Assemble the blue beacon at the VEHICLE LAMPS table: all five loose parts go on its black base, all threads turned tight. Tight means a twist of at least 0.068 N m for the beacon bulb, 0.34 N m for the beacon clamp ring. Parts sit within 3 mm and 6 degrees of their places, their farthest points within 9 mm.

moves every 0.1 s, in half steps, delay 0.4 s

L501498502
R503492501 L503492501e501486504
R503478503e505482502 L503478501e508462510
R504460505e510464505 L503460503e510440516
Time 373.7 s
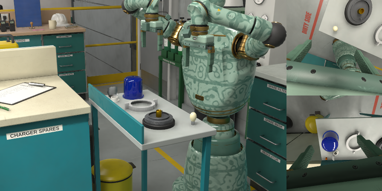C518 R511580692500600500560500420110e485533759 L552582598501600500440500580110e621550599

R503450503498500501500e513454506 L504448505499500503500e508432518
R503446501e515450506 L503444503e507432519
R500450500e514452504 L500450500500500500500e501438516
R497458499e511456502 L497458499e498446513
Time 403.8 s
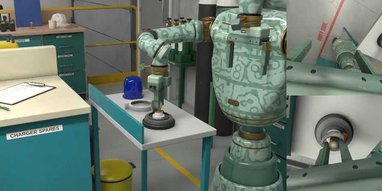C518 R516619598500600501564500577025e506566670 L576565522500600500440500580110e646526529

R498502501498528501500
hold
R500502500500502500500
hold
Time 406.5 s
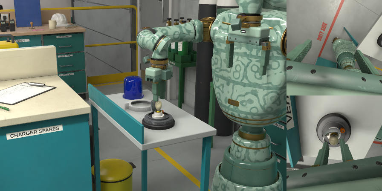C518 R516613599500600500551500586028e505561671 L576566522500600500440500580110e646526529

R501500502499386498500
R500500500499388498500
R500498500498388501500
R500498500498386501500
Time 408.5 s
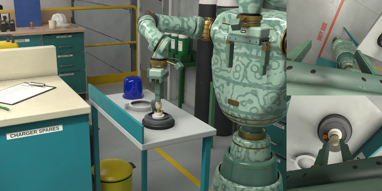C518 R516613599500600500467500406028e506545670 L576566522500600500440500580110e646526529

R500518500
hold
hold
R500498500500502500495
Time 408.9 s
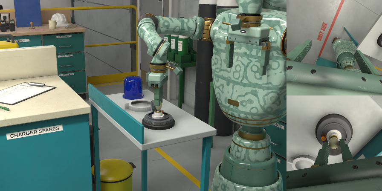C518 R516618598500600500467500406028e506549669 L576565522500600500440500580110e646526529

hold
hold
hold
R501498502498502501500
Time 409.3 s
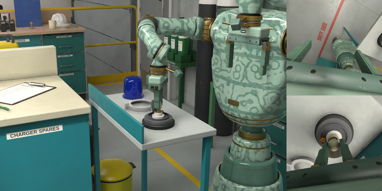C518 R516619598500600500466501406026e506549669 L576565522500600500440500580110e646526529

R501498502498518501500
R500500500500538500500
R500500500500564500500
R500500500501588502500
R501500502500602500500
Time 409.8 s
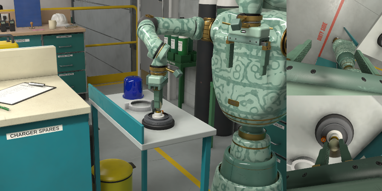C518 R515619598500600500464500407025e506550669 L576566522500600500440500580110e646526529

R500500500500606500500
R500502500500608500500
R500502500500608500500
R501502502500610500500
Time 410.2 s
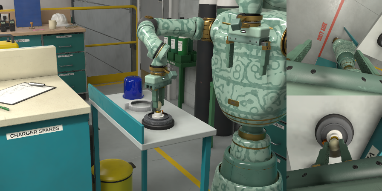C518 R515620598500600500416500446025e506552670 L576566522500600500440500580110e646526529

R501502502500610500500e499526503
R501502502500610500500
R500502500500608500500
R500502500500608500500
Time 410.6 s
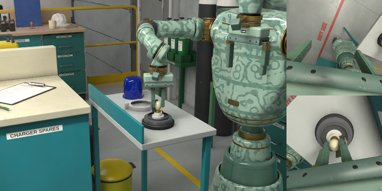C518 R515620598500600500401500513025e506555670 L576565522500600500440500580110e646526529

R500502500500608500500
R500502500500608500500
R500502500500610500500
R500502500500610500500
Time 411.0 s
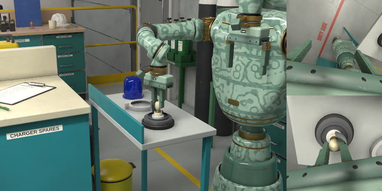C518 R515620598500600500442500581025e505560671 L576565522500600500440500580110e646526529

R500502500500608500500
R500502500500606500500
R500504500500602500500
R502504499500584500500
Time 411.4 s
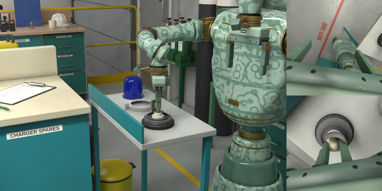C518 R515620598500600500519500598025e506564671 L576565522500600500440500580110e646526529

R502504499499566498500
R500504500499552498500e503524501
R500504500500544500500
R502504499500538500500
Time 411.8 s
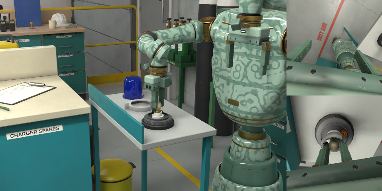C518 R515620598499600500582500557025e506569670 L576565522500600500440500580110e646526529

R502504499500534500500
R501504502499522498500
hold
hold
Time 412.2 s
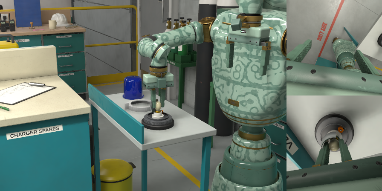C518 R515620598499600500598501520025e507572670 L576566522500600500440500580110e646526529

hold
R503502501
R503502501500500500503
hold
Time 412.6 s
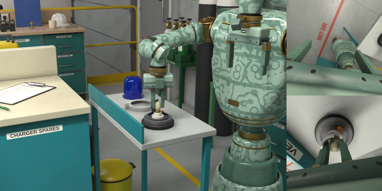C518 R515620598500600500599500510025e507573670 L576565522500600500440500580110e646526529

R501496502
R501476502
R499458504
R494456525500494500500
R487464553500490500540
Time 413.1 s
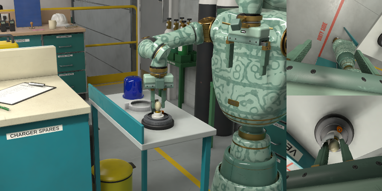C518 R515620598500600500599500510028e507573670 L576566522500600500440500580110e646526529

R478476582500484500540
R473488598502480499540
R471494605502480499540
R470496608502480499537
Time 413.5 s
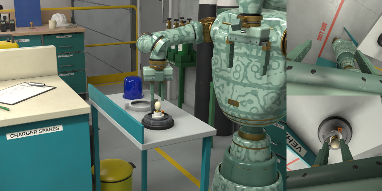C518 R513611606500600499599501515047e504568676 L576566522500600500440500580110e646526529

R472496607502478499500
R472496607502478499500
R470498608500480500500
R470498608500480500500
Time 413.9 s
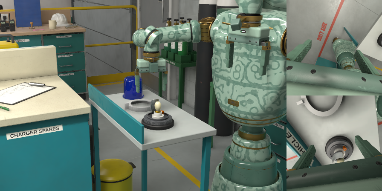C518 R507610625500600500596500528108e501566698 L576566522500600500440500580110e646526529

R470498608502480499500
R472496607502478499500
R472496607502480499500
R471496605502480499500
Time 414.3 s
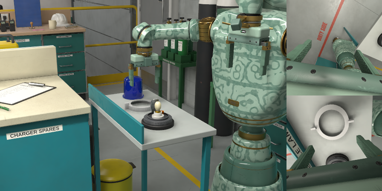C518 R500609651500600499590501544108e505563721 L576565522500600500440500580110e646526529

R470498603502480499500
R473502598501482502500
R478506577501486502500
R485508554502490499500
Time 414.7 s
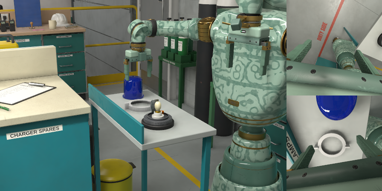C518 R493609674500600500582500558108e515560741 L576565522500600500440500580110e646526529

R492506526
hold
R500498500501500502500
R502498499
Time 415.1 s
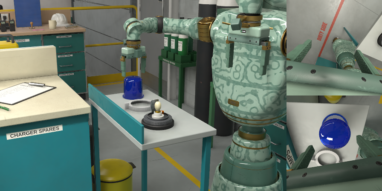C518 R489610688500600500576500565108e524558752 L576565522500600500440500580110e646526529

hold
R502504499
R504522499
R506540498
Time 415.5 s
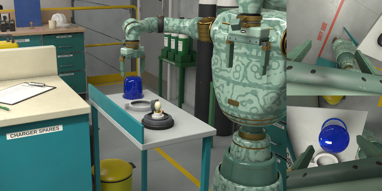C518 R488610689500600500575500566108e524558753 L576565522500600500440500580110e646526529

R504544499
R502538499
R500522500
hold
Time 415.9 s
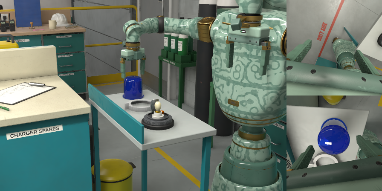C518 R489615689500600500576500566108e524558753 L576565522500600500440500580110e646526529

hold
R500498500500500500479
hold
hold
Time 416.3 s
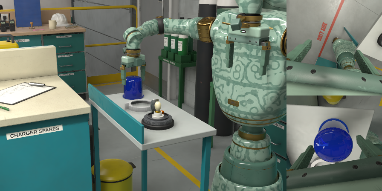C518 R489620689500600500576500566108e524559753 L576565522500600500440500580110e646526529

R503500501
hold
hold
hold
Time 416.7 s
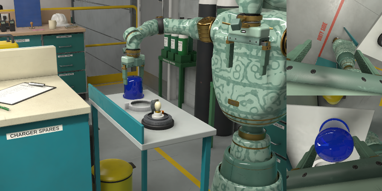C518 R489620689500600500576500566089e524559752 L576566522500600500440500580110e646526529

R502482493500498500500
R505466479500496500500
R515458450500492500500
R523460426500488500500
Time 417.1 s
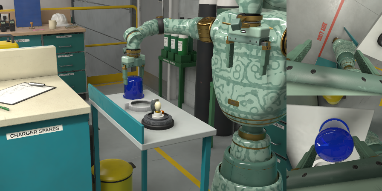C518 R489620689500600500576500566089e524559753 L576565522500600500440500580110e646526529

R524462411500484500500
R527466406499484498500e448496429
R527466406500484500500e451494426
R527466406500484500500
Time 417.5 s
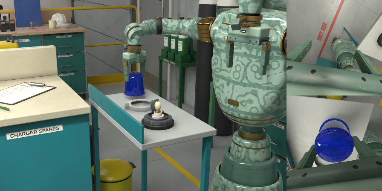C518 R493612677500600500571500571089e519560747 L576565522500600500440500580110e646526529

R527470406500484500500
R527470406498484501500
R527468408498484501500
R527468406500484500500
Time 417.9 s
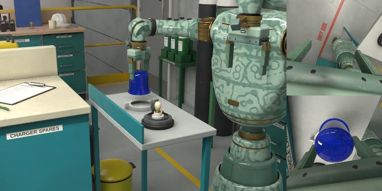C518 R498605659500600501563500578089e508559730 L576565522500600500440500580110e646526529

R527468406499484498500
R527468406497484499500
R527468406498484501500
R527470406498484501500
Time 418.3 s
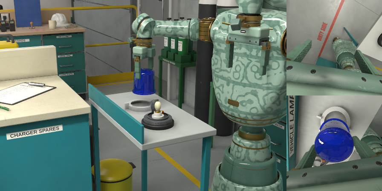C518 R504599638500600501553500585089e502557710 L576565522500600500440500580110e646526529

R529474405498484501500
R527482406500486500500
R524502416498486501500
R521530431498486501500
